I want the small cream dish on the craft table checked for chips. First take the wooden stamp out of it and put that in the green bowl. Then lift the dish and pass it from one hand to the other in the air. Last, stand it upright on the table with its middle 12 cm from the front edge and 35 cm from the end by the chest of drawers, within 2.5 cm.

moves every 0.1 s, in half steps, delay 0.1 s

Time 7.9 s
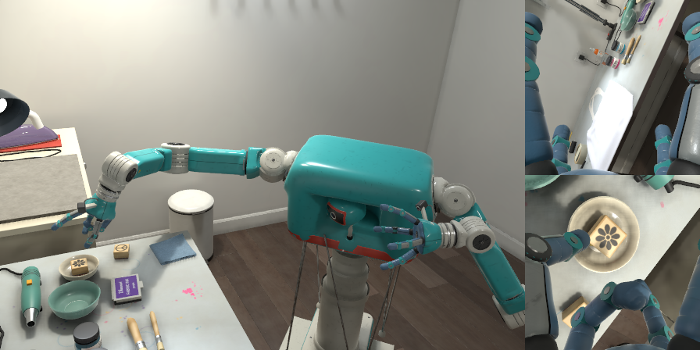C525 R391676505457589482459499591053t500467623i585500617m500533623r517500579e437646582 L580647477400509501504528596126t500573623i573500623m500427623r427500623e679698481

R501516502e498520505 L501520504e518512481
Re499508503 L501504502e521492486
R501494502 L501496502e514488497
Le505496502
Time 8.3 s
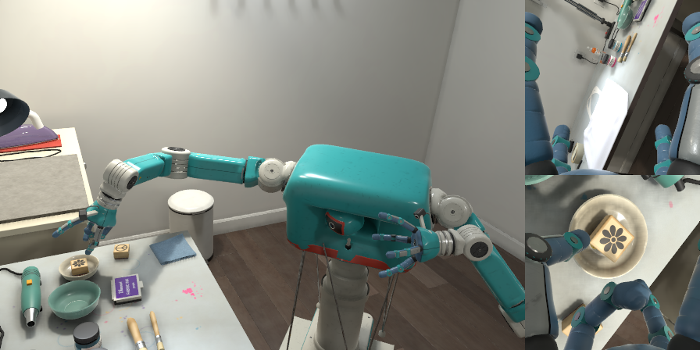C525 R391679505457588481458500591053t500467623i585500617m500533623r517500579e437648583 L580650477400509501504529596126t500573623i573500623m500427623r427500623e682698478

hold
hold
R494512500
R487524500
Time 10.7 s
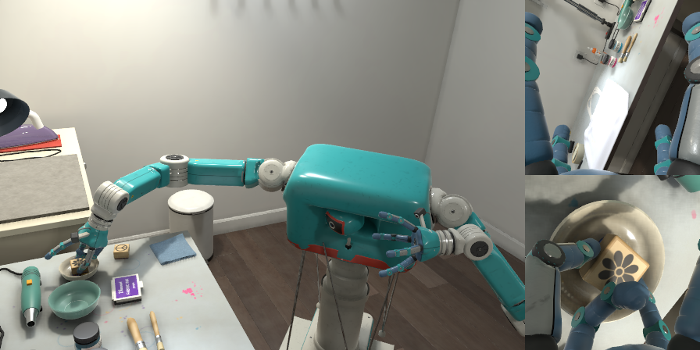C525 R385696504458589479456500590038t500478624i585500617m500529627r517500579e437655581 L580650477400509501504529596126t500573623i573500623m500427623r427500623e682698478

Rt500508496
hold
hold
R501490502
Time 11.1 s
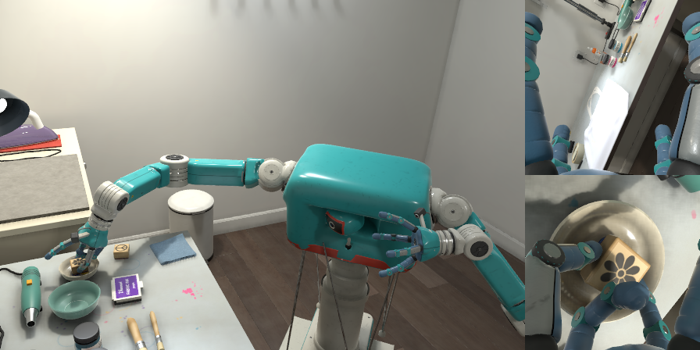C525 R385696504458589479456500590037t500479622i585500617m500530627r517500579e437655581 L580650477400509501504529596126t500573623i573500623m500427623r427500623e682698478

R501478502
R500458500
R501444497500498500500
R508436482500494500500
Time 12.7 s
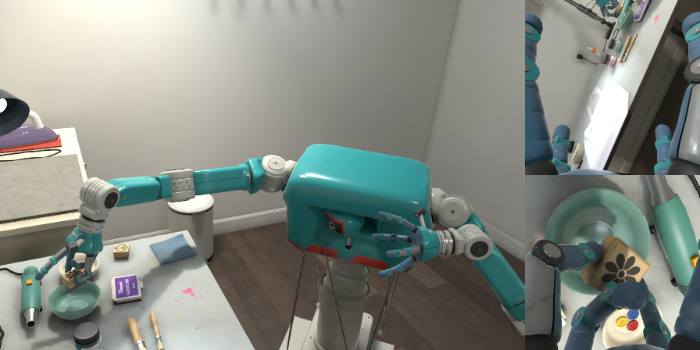C525 R396679470471592472430500571037t500480622i585500617m500531627r517500579e446651546 L580650477400509501504529596126t500573623i573500623m500427623r427500623e682698478

hold
R502510499
R501524496
R502536493
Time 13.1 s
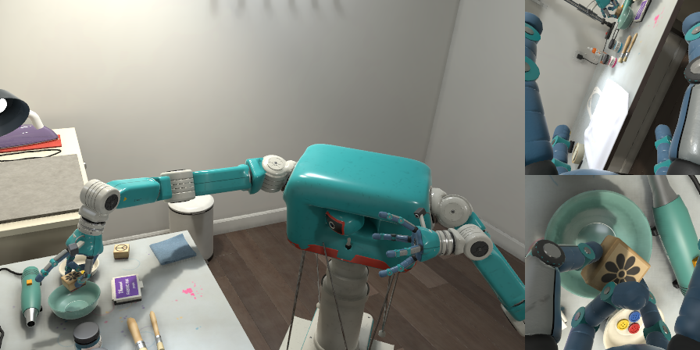C525 R396681469471592472430500571037t500480622i585500617m500531627r517500579e446651546 L580650477400509501504529596126t500573623i573500623m500427623r427500623e682698478

R504542492
R502542495
R499536496
R499528498
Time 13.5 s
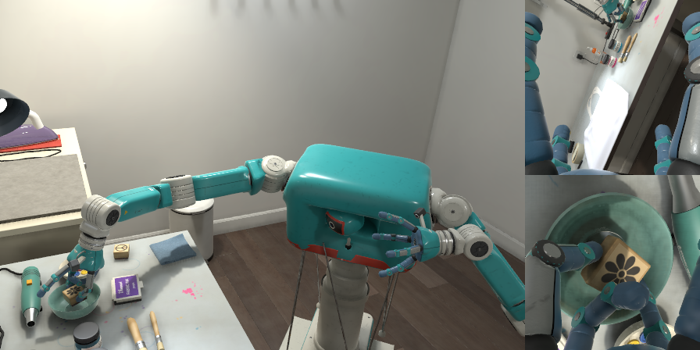C525 R396691468471592472430500572037t500480622i585500617m500531627r517500579e446656546 L580650477400509501504529596126t500573623i573500623m500427623r427500623e682698478

R500520500
R501514502
R501510502
R500504500
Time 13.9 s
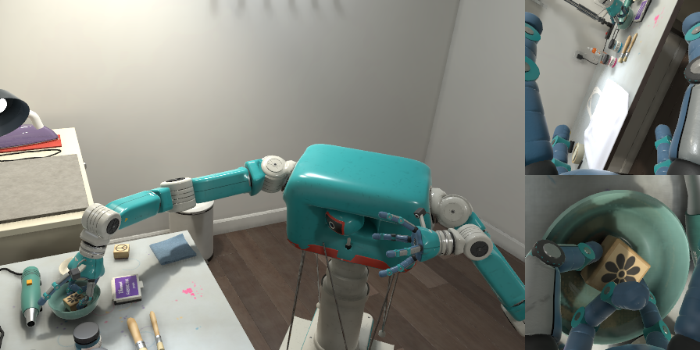C525 R396696467471592472430500571037t500480622i585500617m500531627r517500579e446658546 L580650477400509501504529596126t500573623i573500623m500427623r427500623e682698478

hold
hold
hold
Rt500494500m500509500
Rt500491500
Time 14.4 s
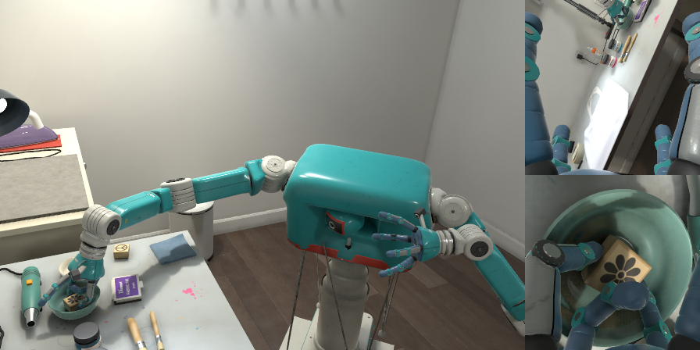C525 R396696467471591472430500571037t500480622i585500617m500531627r517500579e446659546 L580650477400509501504529596126t500573623i573500623m500427623r427500623e682698478

Rt500489499m500510500
Rt500496500m500506499
Rt500502501m500503498
Rt500508502m500504498
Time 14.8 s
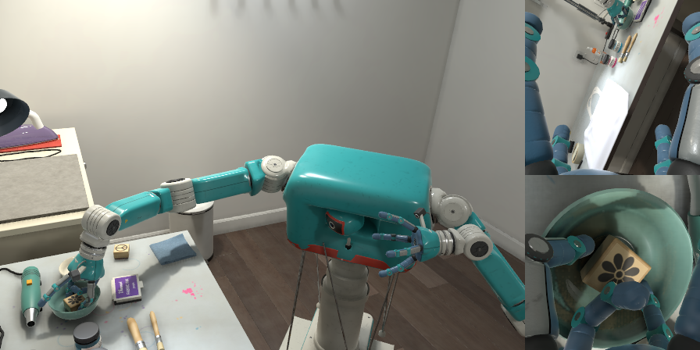C525 R396696467471592472430500572053t500471621i585500617m500538627r517500579e446659546 L580650477400509501504529596126t500573623i573500623m500427623r427500623e682698478

Rt500507503m500504498
Rt500506501m500501498
Rt500500499m500498499
Rt500498499m500496500
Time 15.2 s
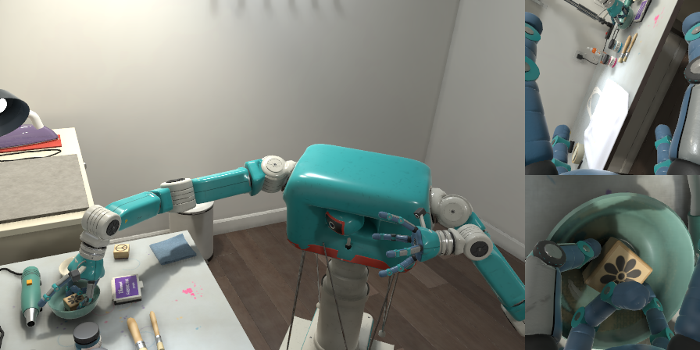C525 R396696467471592472430500571048t500479624i585500617m500540624r517500579e446659546 L580650477400509501504529596126t500573623i573500623m500427623r427500623e682698478

Rt500497499m500497500
Rt500498500m500499500
R501494502t500488500i475500508m500497499r491500518
R503482503i452500508r454500543
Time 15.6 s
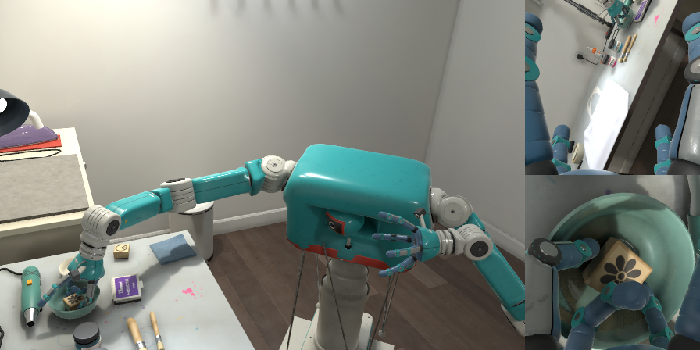C525 R396696467471592472430500572049t500475623i582500618m500537624r517500581e446659546 L580650477400509501504529596126t500573623i573500623m500427623r427500623e682698478

R504464505i453500505r455500540
R505440509r462500526
R507426519497502499500r472500509
R506426545492512496500r486500504
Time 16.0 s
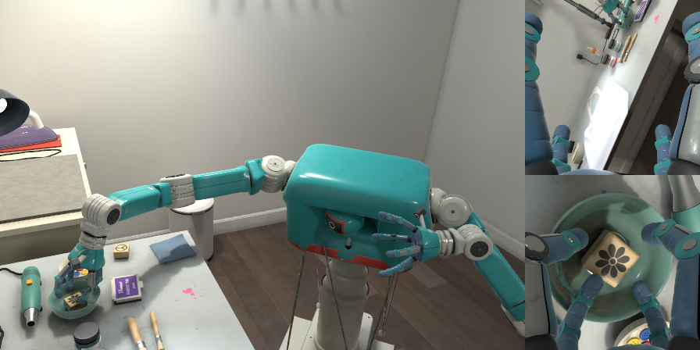C525 R397685469472591471431501572057t500465623i536500624m500535623r474500621e445654548 L580650477400509501504529596126t500573623i573500623m500427623r427500623e682698478

R503440573489520493500r491500502
R500466589486526490500e468504599
R499488596483530489500r499500500
R497498597483532487500
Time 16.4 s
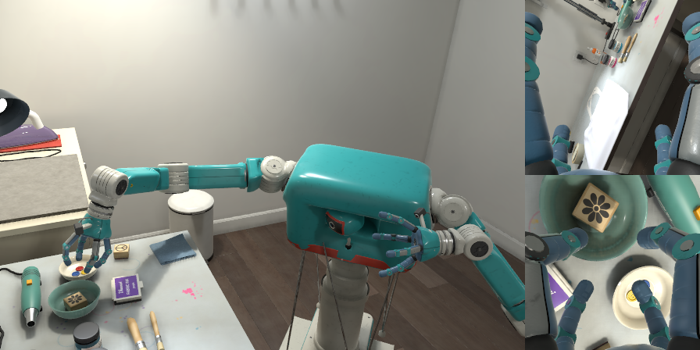C525 R397678487471590467446513583057t500465623i535500623m500535623r465500623e438653569 L580650477400509501504529596126t500573623i573500623m500427623r427500623e682698478

R499498596483530489500
R500500594483530489500
R498504590483528489500e521420616
R501510578486524490500e540382592
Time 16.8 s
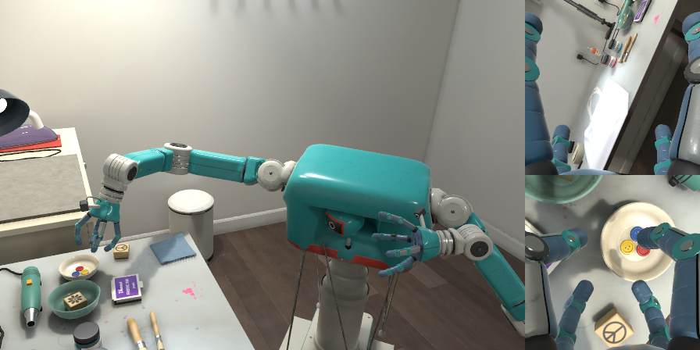C525 R396679508471588462469529590057t500465623i535500623m500535623r465500623e439642595 L580650477400509501504529596126t500573623i573500623m500427623r427500623e682698478

R504514564488520491500
R500526540494514494500
R497530522497508497500
R497524510
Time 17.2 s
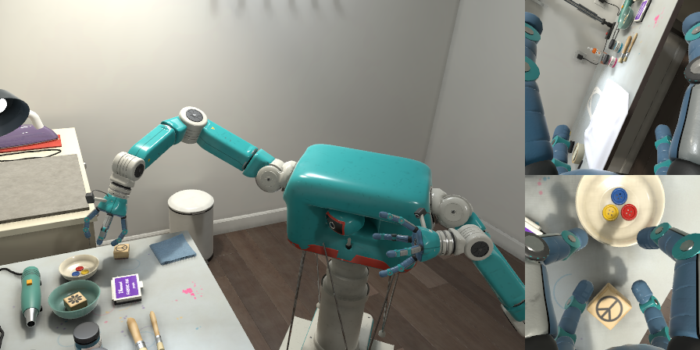C525 R396684518470587460481535592057t500465623i535500623m500535623r465500623e447623602 L580650477400509501504529596126t500573623i573500623m500427623r427500623e682698478

hold
hold
hold
R495512498t500503500i496500500m500496500r504500500
R487526494t500511500i488500500m500488500r512500500
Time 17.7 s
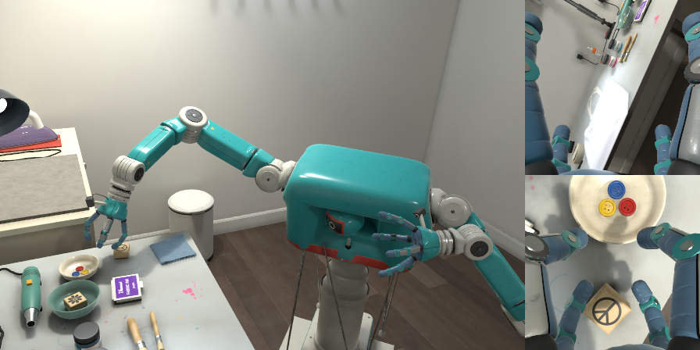C525 R396685519470587460481535592056t500465623i535500623m500535623r465500623e447624602 L580650477400509501504529596126t500573623i573500623m500427623r427500623e682698478

R484536491t500512500i488500500
R483538489t500503500i495500499m500495499r505500499
R485532488t500510496i484500494m500484494r516500494
R488524490t500502500i496500499m500496499r504500499
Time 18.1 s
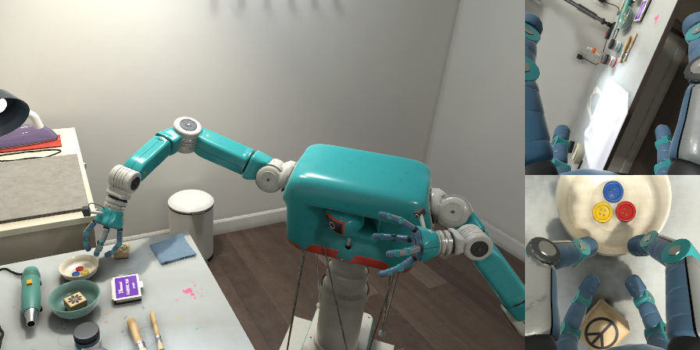C525 R393693517470587460481535592037t500475623i525500623m500525623r475500623e443634601 L580650477400509501504529596126t500573623i573500623m500427623r427500623e682698478

R493516492t500511497i485500495m500486495r514500495
R496510495t500499502i504500503m500504503r495500503
R499506498t500504499i495500499m500495499r505500499
Rt500495502i508500503m500507503r493500503
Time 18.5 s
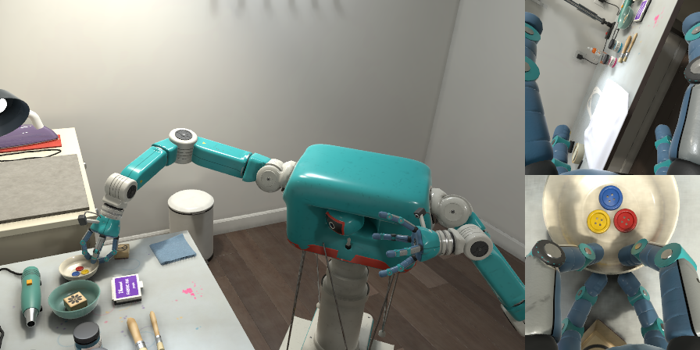C525 R391698514470587460481535592020t500482621i515500620m500515620r485500620e440641600 L580650477400509501504529596126t500573623i573500623m500427623r427500623e682698478

Rt500497501r495500502
Rm500506502
Rt500503501i497500501m500498501r502500501 Lt500496500i496500500m500504500r504500500
Rt500504500i496500500 Lt500488500i488500500m500512500r512500500
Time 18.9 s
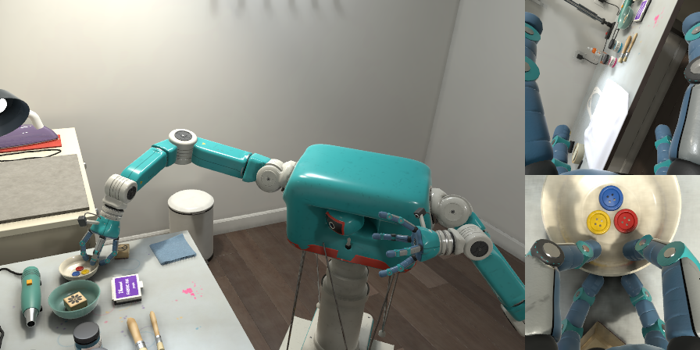C525 R391698514470587460481535592030t500478623i522500623m500521623r478500623e440642600 L580650477400509501504529596126t500573623i573500623m500427623r427500623e682698478

Rt500505500i495500500m500495500r505500500 Lt500488500i488500500m500512500r512500500
Rt500505500i495500500m500495500r505500500 Lt500490500i489500500m500511500r511500500
Rt500505500i495500500m500495500r505500500 Lt500493500i489500500m500511500r511500500
Rt500505500i495500500m500495500r505500500 Lt500495500i489500500m500511500r511500500
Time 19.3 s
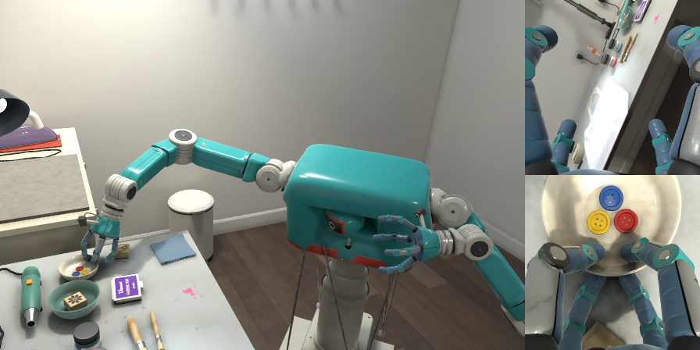C525 R391698514470587460481535592019t500484623i517500623m500516623r483500623e440642600 L580650477400509501504529596106t500560623i559500623m500441623r441500623e682698478

Rt500505500i495500500m500495500r506500500 Lt500495500i489500500m500511500r511500500
Rt500505500i495500500m500495500r506500500 Lt500495500i489500500m500511500r511500500
Rt500505500i494500500m500494500r506500500 Lt500493500i489500500m500511500r511500500
Rt500501500i494500500m500499500 Lt500492500i489500500m500511500r511500500
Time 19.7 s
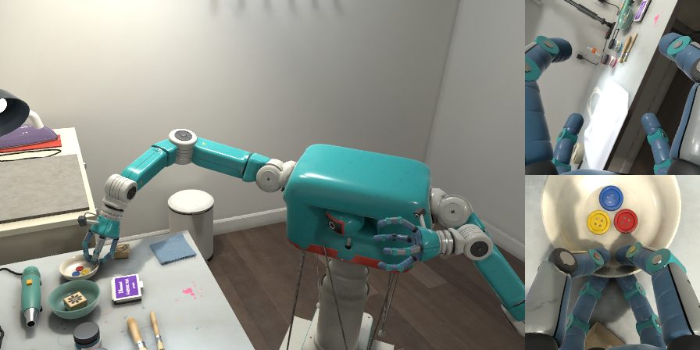C525 R391698514470587460481535592009t500489624i512500624m500512624r489500624e440642600 L580650477400509501504529596087t500553624i547500623m500453623r453500623e682698478

Ri493500499r501500499 Lt500491500i488500500m500512500r512500500
Ri492500499 Lt500491500i488500500m500512500r512500500
Rt500506497i494500496m500492496r508500496 Lt500491500i487500500m500513500r513500500
Rt500509496i490500494m500486494r514500494 Lt500488500i492500500m500508500r508500500
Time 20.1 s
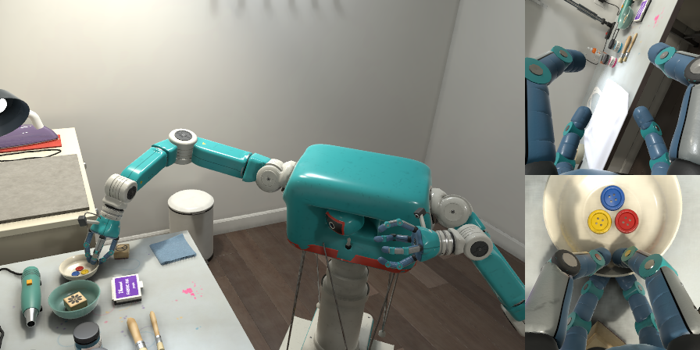C525 R391698514470587460480535592010t500489624i508500625m500512624r489500624e440642600 L580650477400509501504529596063t500543624i534500624m500466624r466500624e682698478

Rr514500494 Lt500488500i494500500m500506500r506500500
Ri490500494r512500494 Lt500487500i496500500m500504500r504500500
Lt500497499i494500498m500506498r506500498
Lt500495497i489500496m500511496r511500496
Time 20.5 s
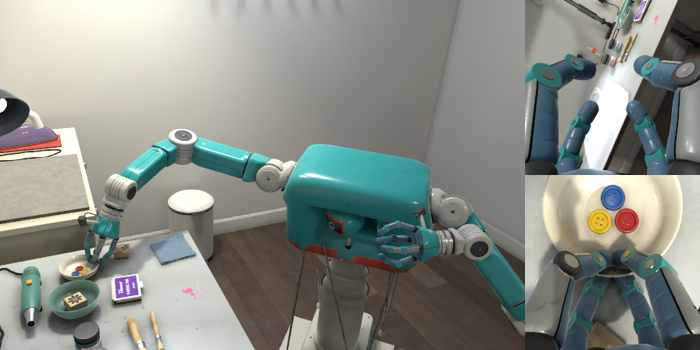C525 R391698514470587460481535592006t500491623i508500624m500510624r491500624e440642600 L580650477400509501504529596044t500530624i527500624m500473624r473500624e682698478

R500494500t500508496i489500494 Lt500498499i498500499m500502499r502500499
R500488500 L492498501503500497500t500494499i496500499m500504499r504500499
R501476502i488500493m499488493r512500493 L479500501507498495500t500492499i494500498m500506498r506500498
R501456502 L466502500512494491500t500491497i490500496m500510496r510500496
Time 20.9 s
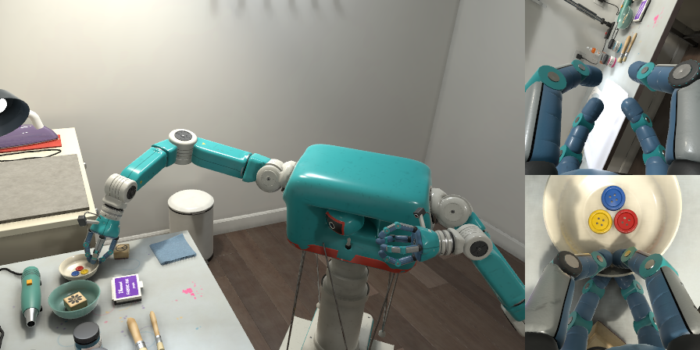C525 R391697514470587460481535592006t500491624i508500624m500510624r491500624e440642599 L579650477401510501504528596033t500526622i521500622m500479622r479500622e682698477

R503438501m499487493 L453506498514492486500t500501501i505500502m500495502r495500502
R514418497498496501500t500509495i487500492m499486493r514500493 L437508497519492482500
R531410491498488501500t500510494i486500491m499485492r515500492 L428508496522492479500
R558426483500478500500m499485492 L427508497524490479500
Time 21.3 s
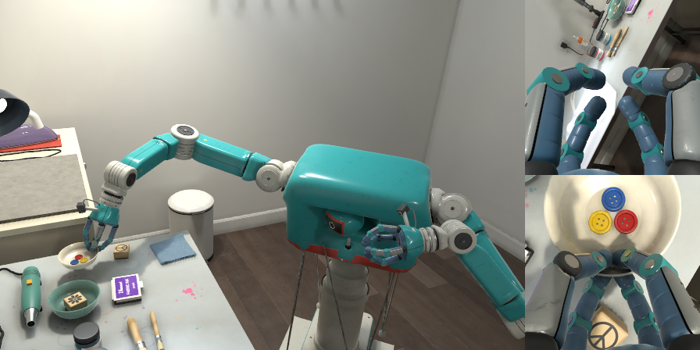C525 R393682513471586459478536591005t500491623i508500624m500510624r491500624e442634600 L567653476402522498501515599031t500523622i521500622m500479622r479500622e667690466

R580452475500468500500 L427510497524490479500
R590476472500464500500m499485492 L426510495524490479500
R592490471500464500500 L426508495524490479500i501500500m500499500r499500500
R592498471500464500500 L425508497524490479500
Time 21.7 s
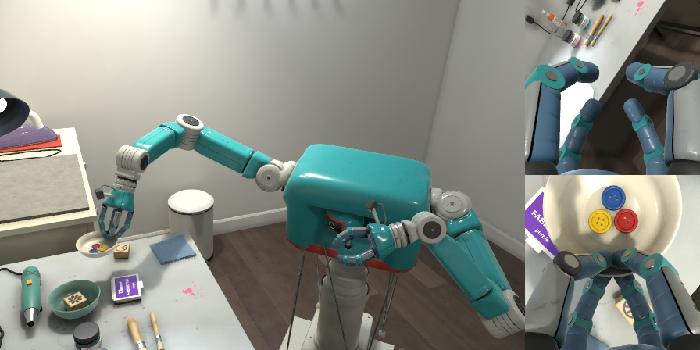C525 R411674508481587454457535583005t500491623i508500624m500509624r491500624e445628601 L550656475408538496495496600035t500524623i524500623m500476623r476500623e648682460

R592498471500462500500 L427508497522490479500
R592498471499462498500 L426508495522490479500
R590500472499464498500 L426508495524490479500
R592500471500464500500 L424508496525490480500e419472510
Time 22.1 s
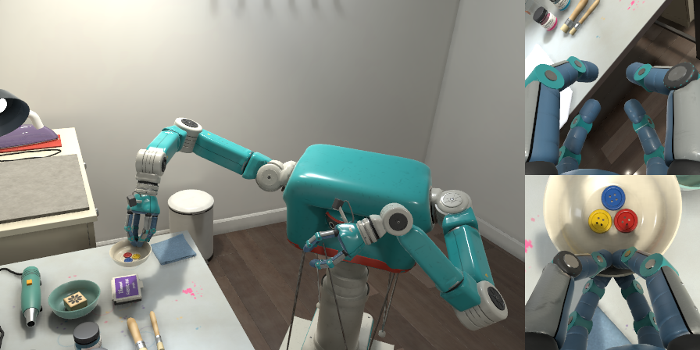C525 R431674501496587450436536568005t500491623i508500624m500509624r491500624e441636598 L533658474415553498485480597036t500524623i525500623m500475623r475500623e630674459

R592500471500464500500 L426508495523490481500e421474516
R591500469500464500500 L426510495522488479500
R589500470500464500500 L426508495522488479500
R586500473499466498500 L428508496523490481500
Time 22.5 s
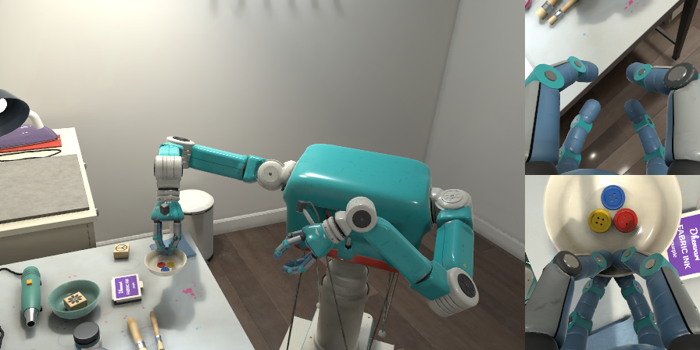C525 R452674493509587451419535548005t500491623i508500624m500509624r491500624e438648588 L517662473425566503473466590036t500524623i525500623m500475623r475500623e613667463

R578500476499468498500 L435508496522492484500
R567500480500474500500 L447504496516492486500
R551498484500480500500 L459502498513494489500
R538496488499484498500 L470502498510496492500
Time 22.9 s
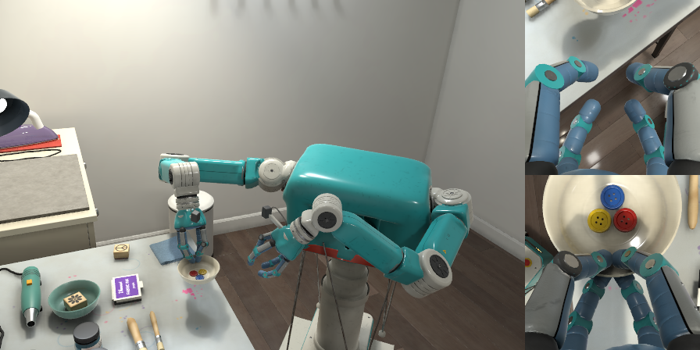C525 R468675488520587454411535529005t500491623i508500624m500509624r491500624e437654577 L504664472434574509463457582036t500524623i525500623m500475623r475500623e600659469

R529498492499488498500 L478500497507496495500
R516498496 L487498500503498497500
hold
R501496502
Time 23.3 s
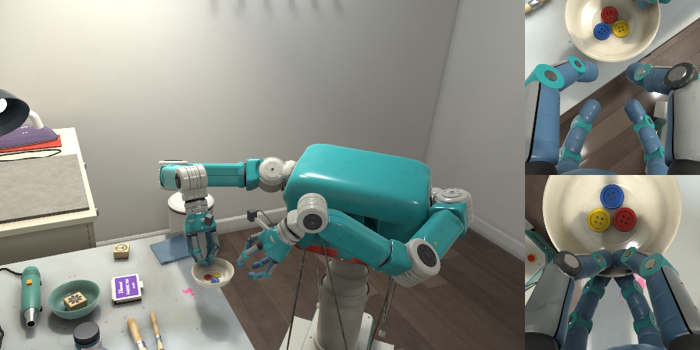C525 R474675486523587456409536522005t500491623i508500624m500509624r491500624e437655573 L499665472437576512460454579036t500524623i525500623m500475623r475500623e597657471

hold
hold
Ri486499492m499485492
Ri486499492m499485492 L503496501
Ri486499492m499485492 L503494503
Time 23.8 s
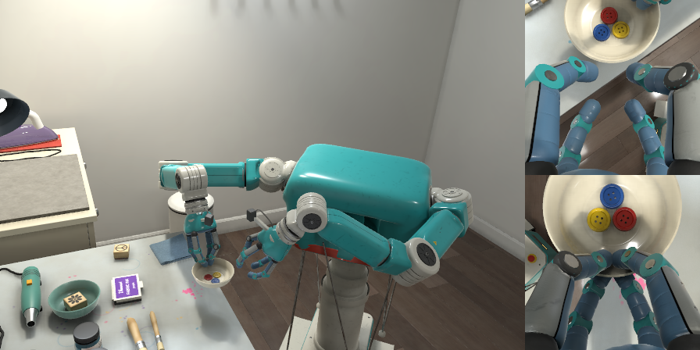C525 R474675486523587456409536522005t500491623i508500624m500509624r491500624e437655573 L499664472437577512460455580036t500524623i525500623m500475623r475500623e597657471

Ri486499492m499485492
Ri486499492m499485492 L501496502
Ri486499492m499485492
Ri486499492m499485492
Ri486499492m499485492 L494502502
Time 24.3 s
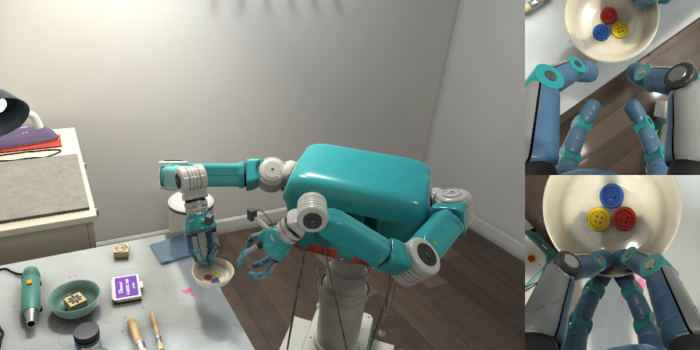C525 R474675486523587456409536522005t500491623i508500624m500509624r491500624e437655573 L500664472437577512460455580036t500524623i525500623m500475623r475500623e597657471

Ri486499492m499485491r515499491 L482512504
Ri486499492m499485491r515499491 L472522506
Ri486499492m499485492 L470526506
Ri486499492m499486492r515499492 L474526505
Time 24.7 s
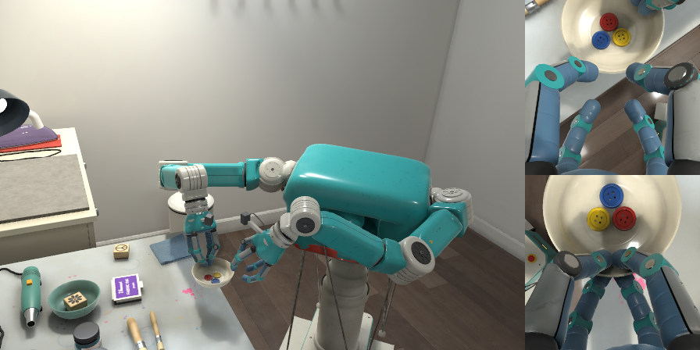C525 R474675486523587456409536522005t500491623i508500624m500509624r492500624e437655573 L494669473437577512460455580036t500524623i525500623m500475623r475500623e594657474

Ri486499492m499486492r515499492 L479522506
Ri486499492m499485492r515499492 L483516506
Ri486499492m499485492r515499492 L489510504
Ri486499492m499485492r515499492 L492506503
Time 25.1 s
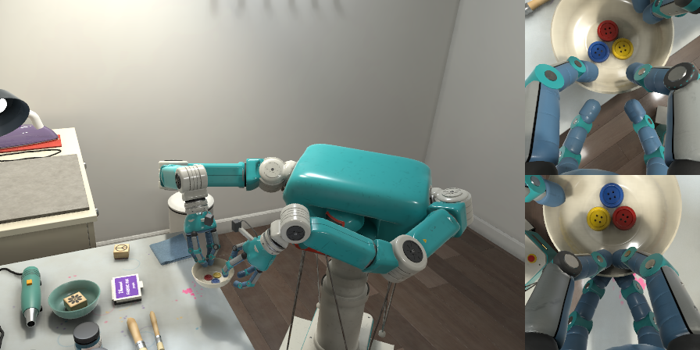C525 R474675486523587456409536522005t500491623i508500624m500509624r492500624e437655573 L490673473437577512460455580036t500524623i525500623m500475623r475500623e591658476

Ri486499492m499485492r515499492
Ri486499492m498485492r515499491
Ri486499492m498485492r515499491
Ri486499492m498485492r515499491
Ri486499492m498485492r515499492 Lt500496500i495500500m500505500r505500500
Ri486499492m498485492r515499492
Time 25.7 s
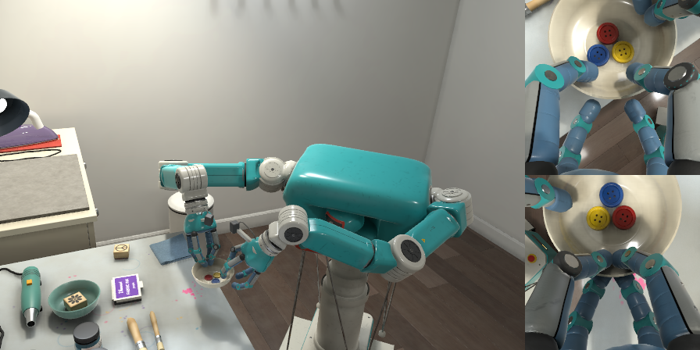C525 R474675486523587456409536522005t500491623i508500624m500509624r492500624e437655573 L490674474437577512460455580036t500524623i525500623m500475623r475500623e591658477

Ri486499492m498485492r515499492 Lt500496500i495500500m500505500r505500500
Ri486499492m498485491r515499491 Lt500496500i495500500m500505500r505500500
Ri486499492m498485491r515499491 Lt500496500i495500500m500505500r505500500
Ri486499492m498485491r515499491 Lt500496500i495500500m500505500r505500500
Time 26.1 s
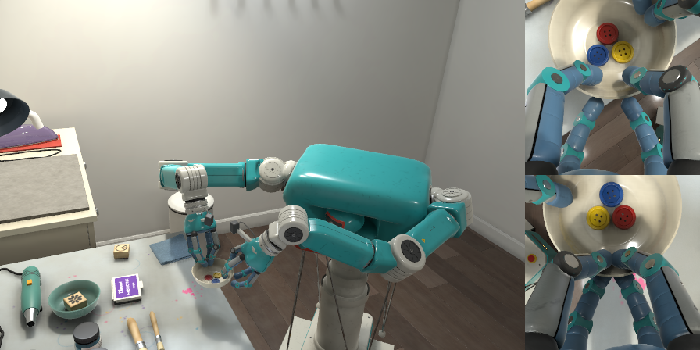C525 R474675486523587456409536522005t500491623i508500624m500509624r492500624e437655573 L490674474437577512460455580025t500519623i519500623m500481623r481500623e591658477

Ri486499492m498486492r515499491 Lt500496501i495500500m500505500r505500500
Ri486499492m498486492r515499492 Lt500496501i495500500m500505500r505500500
Ri486499492m498486492r515499492 Lt500495500i495500500m500505500r505500500
Ri486499492m498486492r515499492 Lt500494500i494500500m500506500r506500500
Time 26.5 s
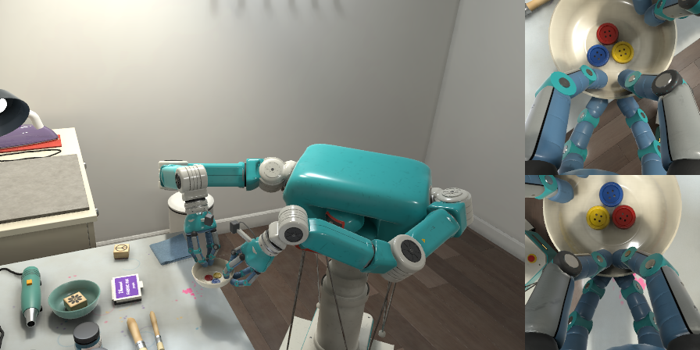C525 R474675486523587456409536522005t500491623i508500624m500509624r492500624e437655573 L490674473437577512460455580016t500515624i514500623m500486623r486500623e591658477

Ri486499492m498486492r515499491 Lt500494500i494500500m500506500r506500500
Ri486499492m498486492r515499491 Lt500494499i494500499m500504499r501500499
Ri486499492m498486492r515499491 Lt500493499i499500499m500501499
Ri486499492m498486492r515499491 Lt500493499
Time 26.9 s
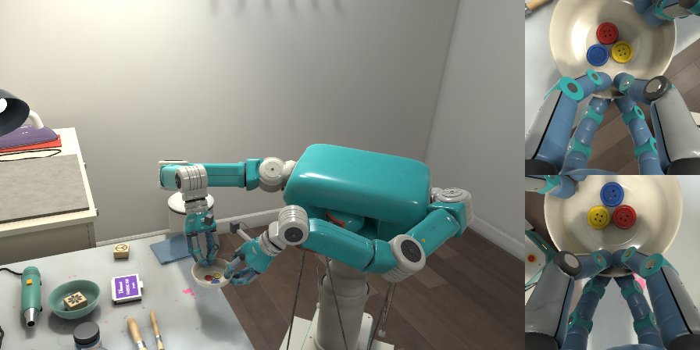C525 R474675486523587456409536522005t500491623i508500624m500509624r492500624e437655573 L490674473437577512460455580008t500510624i510500625m500489625r488500625e591658476

Ri486498492m498486492r515498491 Lt500495497i492500496m500509496r510500496
Ri486498492m498486492r515498491 Lt500494496i489500495m500512495r513500495
Ri486498492m498486492r515498491 Lt500496497i492500497m500510496r510500497
Ri486498492m498486492r515498491 Lt500496497
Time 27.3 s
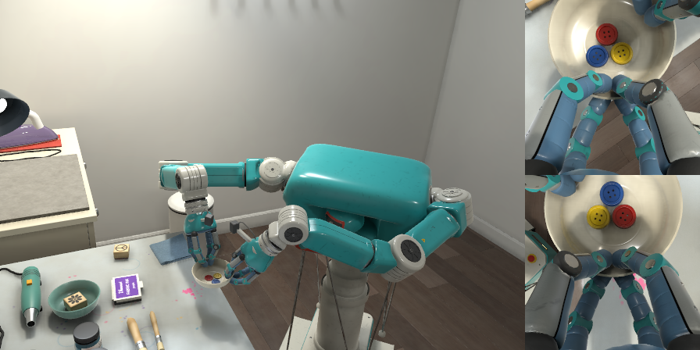C525 R474675486523587456409536522005t500491623i508500624m500509624r492500624e437655573 L490674473437577512460455580006t500508624i509500624m500489624r489500624e591658477

Ri486498492m498486492r515498491
Ri486498492m498486492r515498491 Li492500496r509500496
Ri486498492m498486492r515498491
Rt500505497i493499496m499493496r508499496 Lt500495497m500509495
Rt500501500i499500500m500499500r501500500
Rt500498500i502500500m500501500r499500500 Lm500510495r510500495
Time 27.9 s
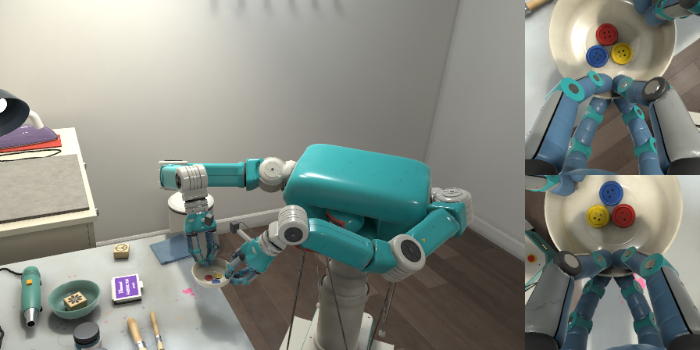C525 R474675486523587456409536522005t500491623i508500624m500509624r491500624e437655573 L490674473437577512460455580006t500508623i509500624m500489624r489500624e591658477

Rt500497500i503500500m500503500r497500500 Li491500496
Rt500496499i504500499m500504499r496500499
Rt500492499i509500499m500508499r491500499
Rt500489500i514500499m500511500r486500499
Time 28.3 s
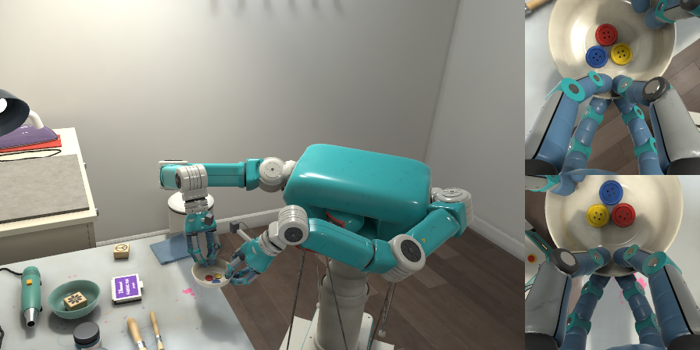C525 R474675486523587456409536522013t500487623i512500624m500513623r488500624e437655574 L490674474437577512460455580006t500508623i509500624m500489624r489500624e591658477

Rt500492500m500509500r490500499
Rt500496500i506500500m500505500r494500500
Rr499500500
R499490504i499500500
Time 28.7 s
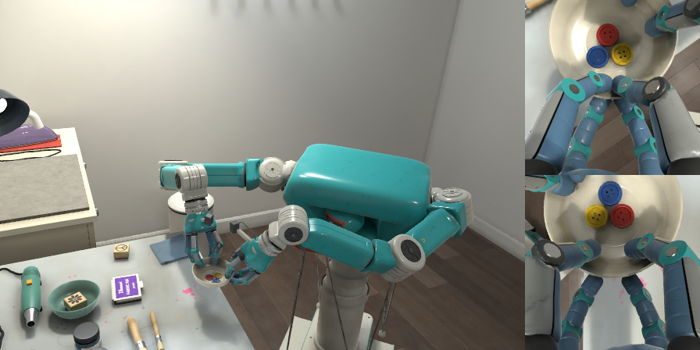C525 R474675486523587456409536522030t500478623i523500623m500522623r478500623e437655574 L490674474437577512460455580005t500508623i509500624m500490624r489500624e591658477

R496478512
R486462520 L501500502
R474448528 L501506502
R453448534500504500500 L497516503501496502500
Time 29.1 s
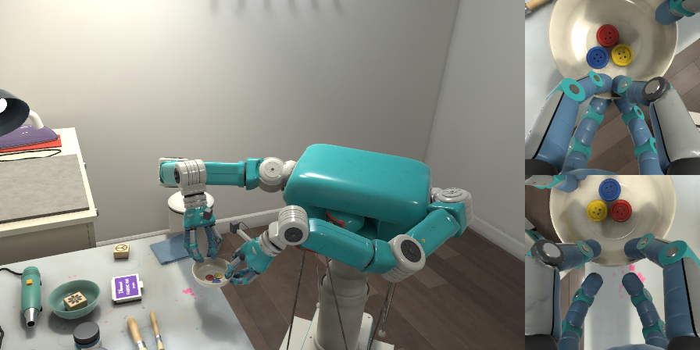C525 R471669489523587456409536522030t500478623i522500623m500522623r478500623e437651577 L490675473437577512460455580005t500508623i509500624m500490624r489500624e591659476

R429458534501508502500 L491526505501492502500
R414466533501512502500 L486534509501484502500
R407472531500512500500 L481536511499476504500e495534510
R404476528500512500500 L481536511500476506500e497532510
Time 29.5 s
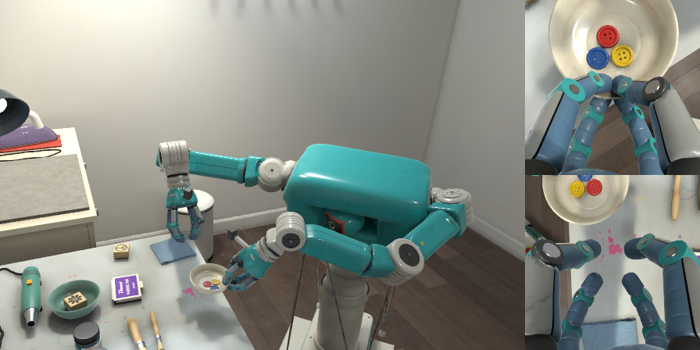C525 R455661496520587454411536529030t500478623i522500623m500522623r478500623e438645587 L487681474435576506453454575005t500508623i509500624m500490624r489500624e590664478

R403480526500512500500 L484538510499482504500e501516504
R411480526500512500500 L491534505499490503500e502508499
R423482523501512502500 L497528503500496500500
R440486517501510502500 L499522503
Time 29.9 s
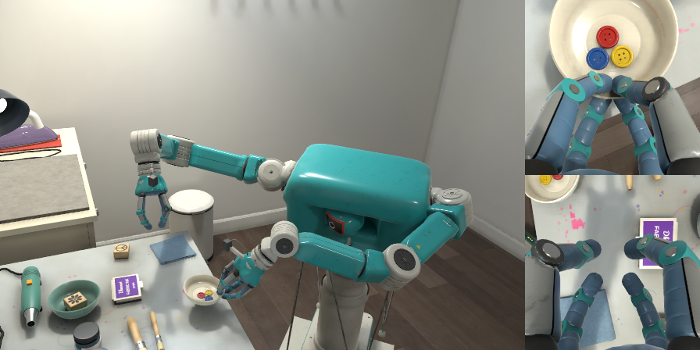C525 R436658501517587453414536535030t500478623i522500623m500522623r478500623e439642591 L484689476433574498446453570005t500508623i509500624m500490624r489500624e590667478

R454488514500506500500 L499514503
R470490511500504500500 L501508502
R488494507
hold
